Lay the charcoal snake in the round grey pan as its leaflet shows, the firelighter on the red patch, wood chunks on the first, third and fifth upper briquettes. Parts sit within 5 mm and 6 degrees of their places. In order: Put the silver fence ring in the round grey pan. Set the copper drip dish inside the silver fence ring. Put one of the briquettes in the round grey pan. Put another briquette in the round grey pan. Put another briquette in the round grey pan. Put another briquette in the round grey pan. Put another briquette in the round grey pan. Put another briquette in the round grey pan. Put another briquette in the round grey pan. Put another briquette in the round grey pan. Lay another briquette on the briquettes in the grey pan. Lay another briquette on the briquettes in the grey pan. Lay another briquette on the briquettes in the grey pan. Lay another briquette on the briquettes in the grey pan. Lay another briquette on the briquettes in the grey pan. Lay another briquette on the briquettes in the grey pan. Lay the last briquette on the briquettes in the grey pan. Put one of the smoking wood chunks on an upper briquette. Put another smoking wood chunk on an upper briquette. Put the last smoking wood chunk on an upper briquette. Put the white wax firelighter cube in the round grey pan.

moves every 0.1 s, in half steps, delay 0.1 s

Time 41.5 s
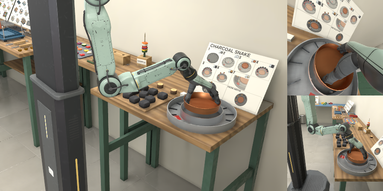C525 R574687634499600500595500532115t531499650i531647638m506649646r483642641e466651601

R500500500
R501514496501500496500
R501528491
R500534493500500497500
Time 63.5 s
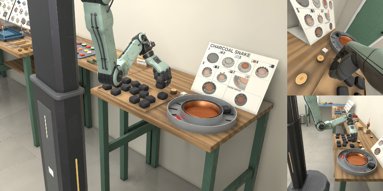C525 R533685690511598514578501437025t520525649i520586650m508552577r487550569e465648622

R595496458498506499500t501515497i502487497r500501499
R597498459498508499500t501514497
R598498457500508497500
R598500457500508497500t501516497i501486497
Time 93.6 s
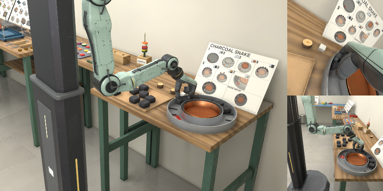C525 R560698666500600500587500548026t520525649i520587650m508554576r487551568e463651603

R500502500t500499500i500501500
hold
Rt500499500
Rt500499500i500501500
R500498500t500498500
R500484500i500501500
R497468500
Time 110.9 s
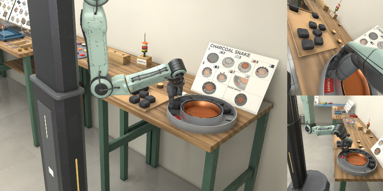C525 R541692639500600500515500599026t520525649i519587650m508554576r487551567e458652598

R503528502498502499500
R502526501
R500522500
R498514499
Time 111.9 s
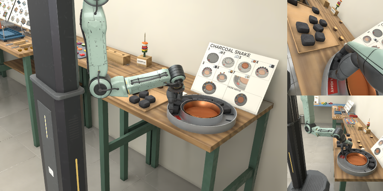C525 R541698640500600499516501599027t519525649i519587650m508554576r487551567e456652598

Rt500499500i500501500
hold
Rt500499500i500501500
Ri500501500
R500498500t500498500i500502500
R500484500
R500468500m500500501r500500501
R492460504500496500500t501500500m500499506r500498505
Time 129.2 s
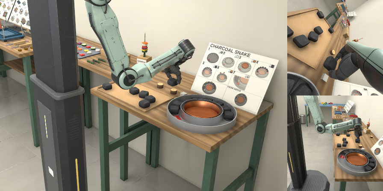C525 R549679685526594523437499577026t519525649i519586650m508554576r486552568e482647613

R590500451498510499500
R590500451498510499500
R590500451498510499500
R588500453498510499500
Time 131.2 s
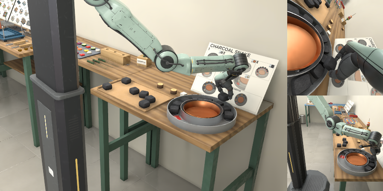C525 R610683651530594517453500588026t519525649i519586650m508554576r486552568e527622607

R500530500
R500530500
R500524500
R500516500
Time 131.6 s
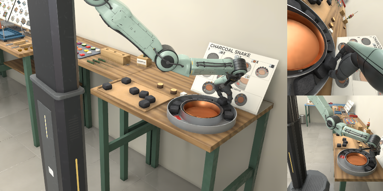C525 R610690651530594516453500588026t519525649i519586650m508554576r486552568e527621607

R500508500
hold
hold
Rt500513498i502487498
Rt500505499i501495499
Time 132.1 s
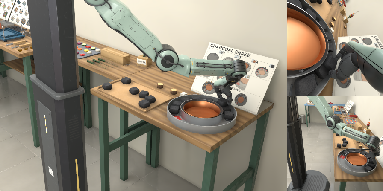C525 R610691651531594516453501588026t519525649i519586650m508554576r486552568e528621607

Rt501500500i500501500
Rt501499500
hold
Rt500499500i500501500
R500500500t500499500
R500488500t500499500
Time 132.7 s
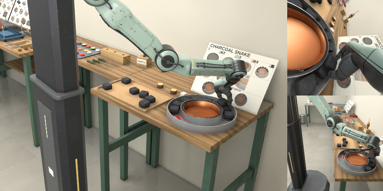C525 R610692651531594516453501588030t519523649i519589650m508554576r486552568e527621607

R498472499
R489466505502502501500m500499502r500499502
R478470514502504501500m500499507r500498506
R458476527499508502500m500498509
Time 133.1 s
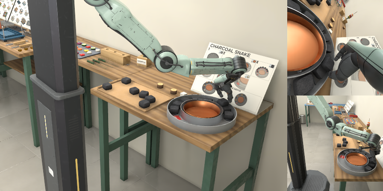C525 R609687651530594516454500589030t519522649i519589650m508553576r486552568e526623607

R439484540498510503500i500501500m500499509r501499507
R422492550499514504500m500500507r501499506
R414498554498518506500r501498505
R410500556498520506500r500499503
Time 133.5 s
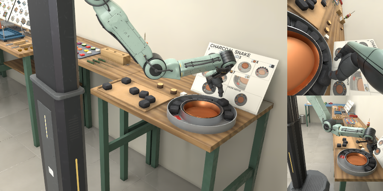C525 R595683661530595512463500593030t519522649i519590650m508552588r487549577e508636610

R412500557498522506500
R412502557500522507500
R412502557500522507500
R412500557500524507500m499500501
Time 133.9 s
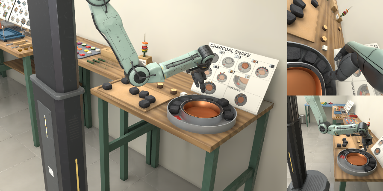C525 R577683671527596506477500597030t519522649i519590650m508552589r487549579e494643612

R413500556500526507500
R411500554501526508500
R413500556501526508500
R413500556501526508500
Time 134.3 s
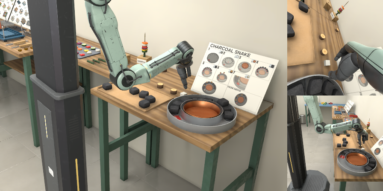C525 R557683684522598500497500600030t519522649i520590650m508552590r487549579e479648612

R413500556501526508500
R414500554501526508500
R414500554504526508500
R412500553504526508500
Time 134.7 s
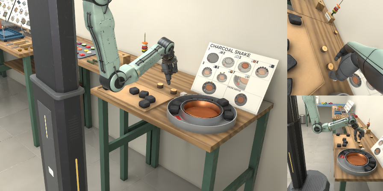C525 R535683697515599496520501598030t519522649i520590650m508552590r487549579e466650610

R411500554504526508500
R411500554504526508500
R414500554504524508500
R414500554504524508500
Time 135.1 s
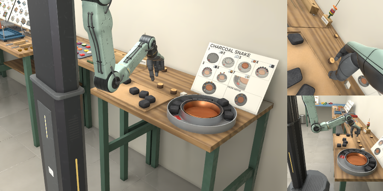C525 R515683709509600496540500592030t519522649i520590650m508552590r487549579e462651611

R414500554504522508500
R411500554504522505500
R412500553504520505500
R415504552504518505500
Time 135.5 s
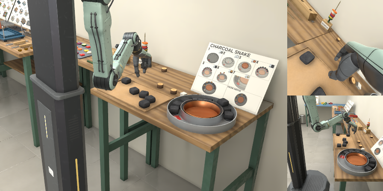C525 R498683720505600497554500584030t519522649i520590650m508552590r487549579e460650614

R419506550504516505500
R432514542504512505500
R447520533502510504500
R466522520
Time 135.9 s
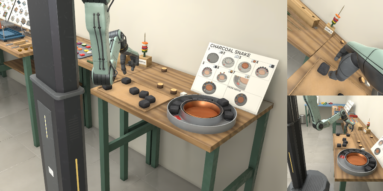C525 R479686732501600499565500576030t519522649i520590650m508552590r487549579e457648623

R484522508502502501500
R496514502
R500504500
hold
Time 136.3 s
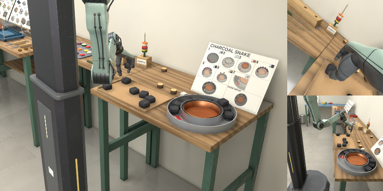C525 R476689734501600500566500575030t519522649i520590650m508552590r487549579e456648624

hold
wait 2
R500500497
hold
hold
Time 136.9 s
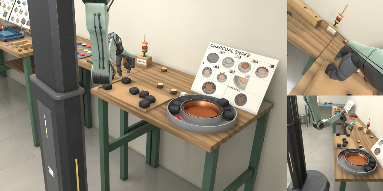C525 R476689734500600500566500575030t519522649i520590650m508552590r487549579e456648623

hold
R502516501t500497500i500502500
R502532501500502500500
R500536500t500498500i500502500
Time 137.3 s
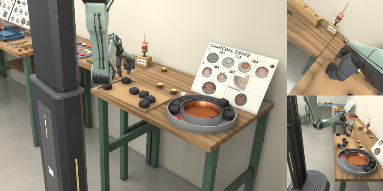C525 R476692734500600500566500575032t519521649i520591650m507552590r487549579e456648623

R500532500
R501526498
R501518498
R500508500
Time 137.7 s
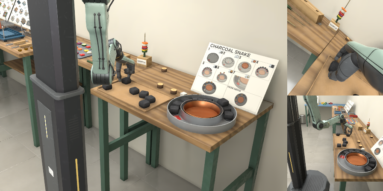C525 R476698734500600500567500574034t519520649i520592650m507552590r487549579e456649623

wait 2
Rt501502500i500499500
Rt501506500i500495500
Rt500505500
Rt500504500i500495500
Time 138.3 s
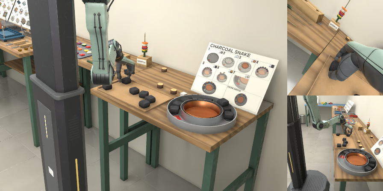C525 R476699734500600500567500574029t520523649i520590650m507552590r487549579e456649622

Rt500499500i499500500
Rt501509499i501491499m500500498r500500499
Rt501520496i502480496m501500496r500500496
Rt502528493i504473493
R500498500t502526493m500500496r500500496
R501484498t502525494m500500496r500500497
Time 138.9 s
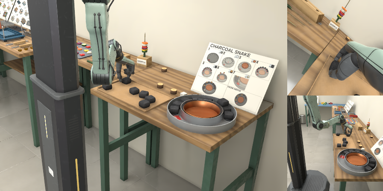C525 R476699734500600500567500574024t520526648i520587650m508552586r487549576e456649622

R504466498t502523494i503477494m500500496r500500497
R512448494500502500500t501522495i502478495m500500496r500501497
R521438488500504500500t501520496i502480496m500500496r500501497
R537440480499508502500t501519496i502482496m500500496r500501497
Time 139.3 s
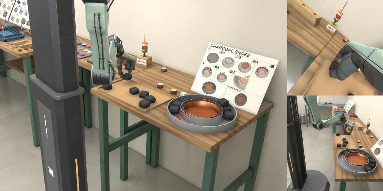C525 R478688732500600501568499573025t520526649i519587650m508552580r487550571e457649622

R550450472499512502500t501517496i503483496r500501497
R562462466500518500500t501516497i502484497m500501498
R574474460498522499500t501515497i502485497r500501498
R583486454498524499500i502486497m500502499r500501499
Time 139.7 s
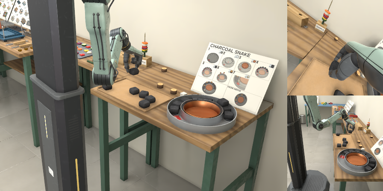C525 R490680726500600501575500566025t520526649i519587650m508553577r487551569e458649621

R588496450500528500500t501514497m500501499
R589500448500530500500
R591500450498532499500
R592500451498534499500t501516497i502485497
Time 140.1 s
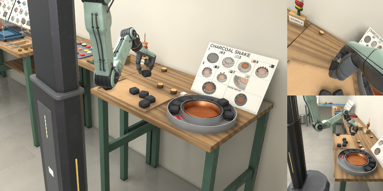C525 R512679714499600501589500545026t520525649i520587650m508554576r487551568e462649618

R591500450498536499500t501518497i502483497
R591500450498536499500t501518496
R591500450500536497500
R588500450500536497500t501517497i502484497
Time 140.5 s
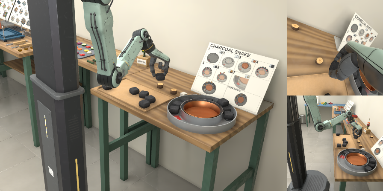C525 R529679704499600501597501523026t520526649i519587650m508554576r487551568e465649619

R588500450498536499500t501515497i502485497
R590500451498536499500t501514497i502486497
R590500451498536499500t501513497
R591498452498536499500t501513498i502487498
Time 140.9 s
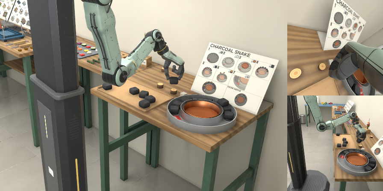C525 R549679693499600501600501496026t520526649i519587650m508554576r487551568e471648621

R592500451500536497500t501514498
R591500450500536497500t501516497i502485497
R591500450497534498500
R591498450498530499500t501514497i502486497
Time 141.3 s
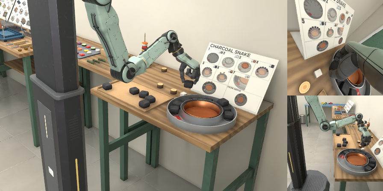C525 R569679681499600501595501469026t520526649i519587650m508554576r487551568e480645625

R591500450498528499500
R588500453498526499500i502487498
R584502455500524497500
R570506462500518497500t501515497i502486497
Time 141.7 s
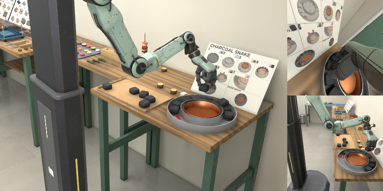C525 R591680669499600501585501447026t520526649i520587650m508554576r487551568e496638629

R554510470500512497500
R535514483498508499500
R516516492498504499500
R507510497t501516497i502485497
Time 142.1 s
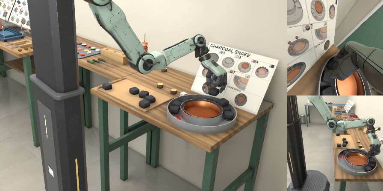C525 R600683664499600500581500442026t520526649i520587650m508554576r487551568e502634630

Ri502484497
R500500500501500498500
hold
R500502500
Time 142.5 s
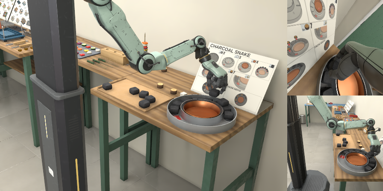C525 R600683664500600500581500442026t520526649i520587650m508554576r487551568e502635630

R500512500
R500526500500502500500
R498530499
R500528500
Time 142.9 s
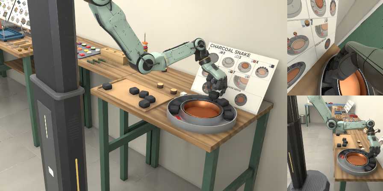C525 R600688664500600500581500441026t520526649i520587650m508554576r487551568e502635630

R500522500
R500514500t501515497i502485497
R500506500
hold
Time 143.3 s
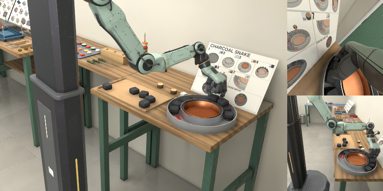C525 R600691664500600500581500441026t520526649i520587650m508554576r487551568e502635630

hold
Rt501508499i501492499
Rt499500500i500499500
Rt500499500i500501500
hold
Rt500499500i500501500
Ri500501500
R500492500t500499500
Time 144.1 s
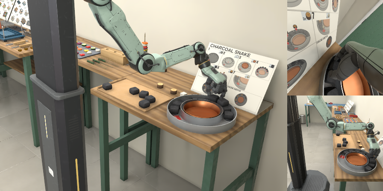C525 R600691664500600500581500441029t519523649i520589650m508554576r487551568e502635630

R497478500
R490468503500498500500t500499500m500499503r500499502
R477468508500496500500m500499507r500499506
R455474514500490500500m500500507r500497508
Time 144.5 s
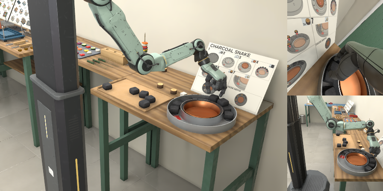C525 R599686664500600500581500442030t519523649i520590650m508553578r487551569e501635630

R430482521500484500500m500500507r500498508
R412490526500476500500m500500507r500499506
R402498530499470502500
R398500532499468502500r500500502
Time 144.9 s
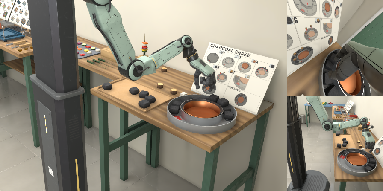C525 R582683669501600500589499454030t519522649i520590650m508553587r487548578e490641626

R396502531499466502500
R396502531499464502500m500500501
R399502531502462501500
R402502530502462501500
